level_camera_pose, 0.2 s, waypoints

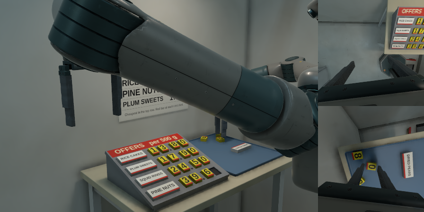R 311 464 1520, 0 100 0, 33 0 -94, 50. L -162 174 740, 0 100 0, 68 0 73, 128. Base. Camera 510, 0 20 98, 100 2 0
R578616630500600500533500406050 L459544435500600500568500573128 B500500500

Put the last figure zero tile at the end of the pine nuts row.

R578619630500600500534501406050
